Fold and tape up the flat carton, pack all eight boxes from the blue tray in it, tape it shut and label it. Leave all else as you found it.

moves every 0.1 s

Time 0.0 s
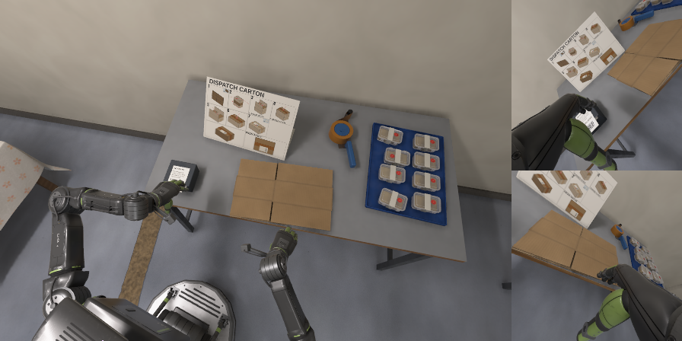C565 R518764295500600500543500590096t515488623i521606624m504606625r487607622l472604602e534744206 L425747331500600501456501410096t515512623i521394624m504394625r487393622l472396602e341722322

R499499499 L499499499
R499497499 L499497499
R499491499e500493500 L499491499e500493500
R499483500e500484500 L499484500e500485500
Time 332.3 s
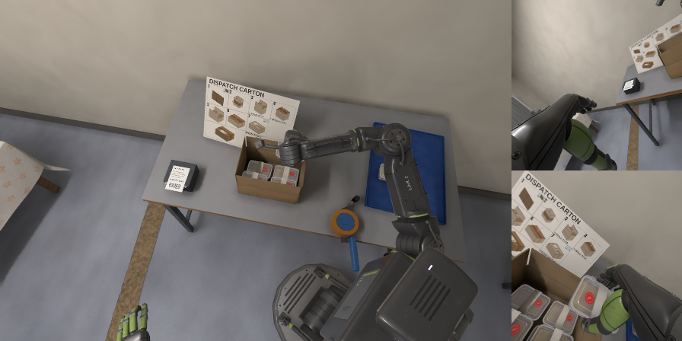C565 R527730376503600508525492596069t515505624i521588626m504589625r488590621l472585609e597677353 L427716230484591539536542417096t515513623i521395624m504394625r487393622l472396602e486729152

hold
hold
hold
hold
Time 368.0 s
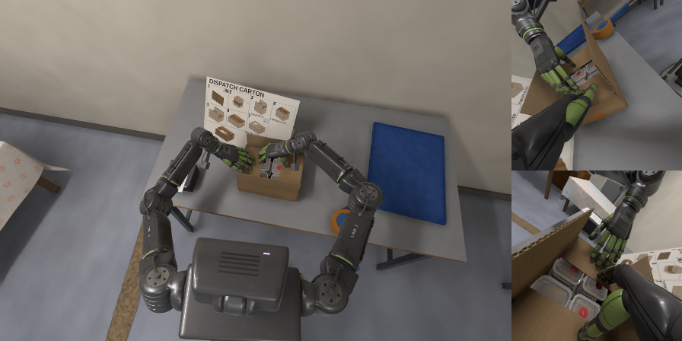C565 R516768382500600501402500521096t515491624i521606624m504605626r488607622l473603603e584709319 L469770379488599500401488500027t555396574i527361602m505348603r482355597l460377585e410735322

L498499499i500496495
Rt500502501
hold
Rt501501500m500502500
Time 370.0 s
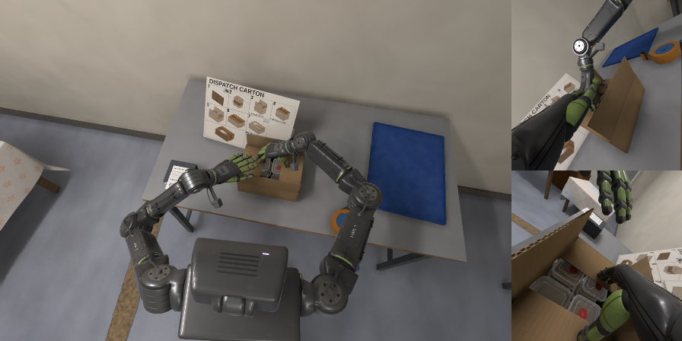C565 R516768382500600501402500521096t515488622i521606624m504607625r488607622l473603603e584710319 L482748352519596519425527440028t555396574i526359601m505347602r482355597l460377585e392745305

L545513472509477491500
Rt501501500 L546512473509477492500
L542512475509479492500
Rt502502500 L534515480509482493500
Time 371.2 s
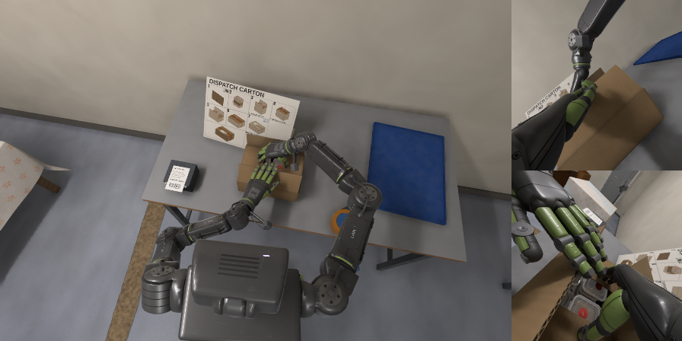C565 R516768382500600501402500521096t516491623i521606624m504608625r488607622l473603603e583710319 L508766352523588542460547422031t555396574i526353592m505346602r482355597l460375582e418767297

Rt501502501 L500531507487500504500l500501502
Rm500497501 L498535495487500504500i501505505r500499500l500502503
L496540485487500504500i501506506m500502503r501500500e496505492
Rt498501500m499498500 L496536482491500503500i502507506m500503503r501501502l501504506e494506488
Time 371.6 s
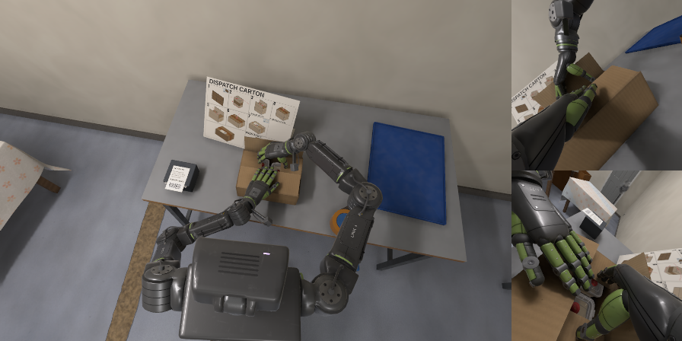C565 R516768382500600501402500521096t518492624i521606624m504606626r488607622l473603603e584710319 L507778351520594529459535416031t555396574i526355595m504344599r482353594l460376583e418768297

Rt497500500 L496526486i502507506r501503503l501503504e495505489
Rl499501499 L497514491i501504502m500504504r501503504l500501502
Rt497500499 Li501505504m501504505r501504505l500500499
R502502500m500499500l498502499 Li500504503m501506507
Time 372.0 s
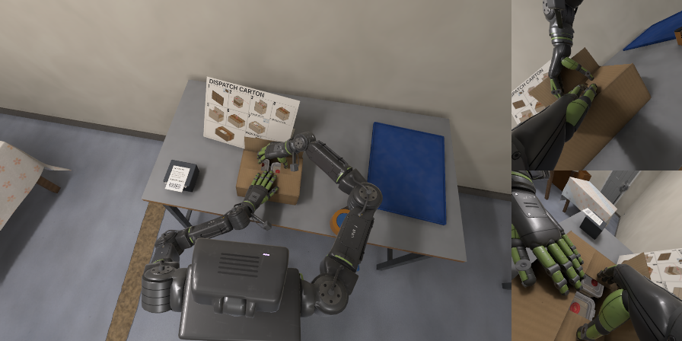C565 R516768382500600501402500521096t517492623i521606624m504606625r488607622l473602604e584710319 L507781349519594529459535416032t555396574i528356594m504343597r482352593l460376583e416769294

Rt496501500 L499507496m501507508r501506507
Rl498504498 Lm501505507l500502502
Rt497502501 Li500504505m501508509r501507508
R502494501 Lm501507508r501507509
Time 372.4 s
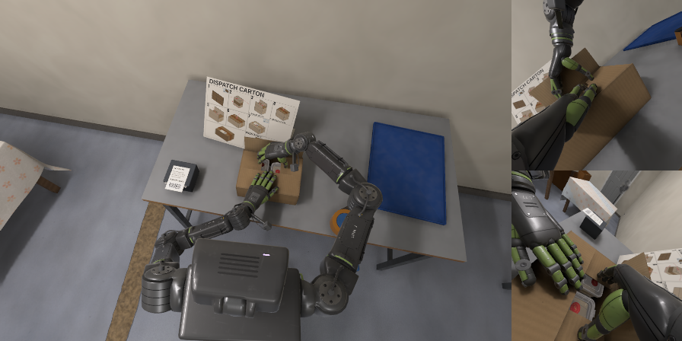C565 R516768382500600501402500521096t515492623i521606624m504606625r488607622l472605602e584710319 L507781349520593530459535416031t555396574i527356594m504343598r482352594l460376584e417769293

R502475502 Li500504506m501509510r501508509
R503459504501500500500t499500500m500499501
R502456505506500499500t500497499e504477498 Li500504506r501507508e499500500
R502461506510501498500t501495499m500501500e506477497 Lm501509510r501508509l500501502
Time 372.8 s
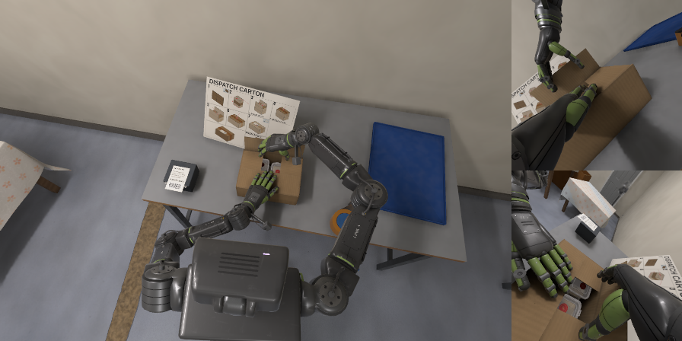C565 R517753383502600506402500520096t514492623i521606624m504605626r488607622l472605602e585703319 L507781349520593530459536416031t555396574i527356595m504344599r482353595l460377584e416770293

R503466507514501497500e509481494 L498508496495500502500i499506507m502509511r501509510
R503470509517500497500t501497500l498500500e509484494 Li499505506m502510511r501508509l500502503
R503475510517500497500l500499501e508487494 Lr501508509
R503478514517500497500r499500500e505487495 Lm502510511l500501501
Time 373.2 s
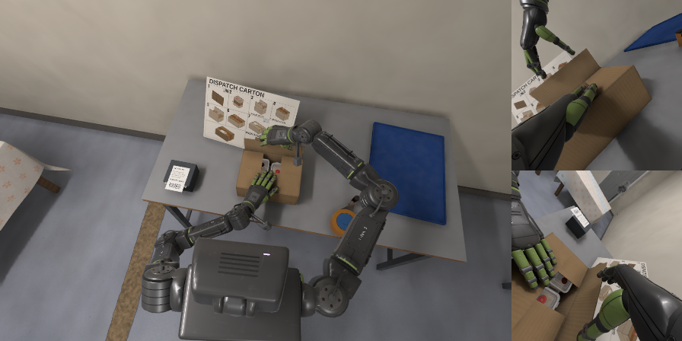C565 R518741389506595530402500521096t515487623i521606624m504606625r488607622l471605602e588696316 L507781349520593530459536416030t555396574i527357597m504345601r482354596l460378586e416769293

R504487519517500496500e502495498 Lr501509509
R504492523517500496500l501500500e500500500 Lm502509509
R505495527517500496500e498500501
R504497524515500497500 Li499503504l501500500
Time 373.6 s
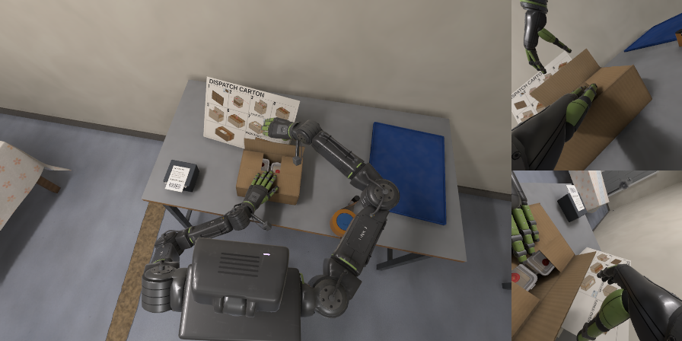C565 R521738401512584552402501521096t515488623i521606624m504606625r487607622l472605602e589694316 L507781349520593531459536416030t555396574i527357597m504346601r482355597l460378586e416769293

R502498512 Lm502510510
Lr501509509
R500499499501500500500 Li499504505m502511511
Li499505505r501509509
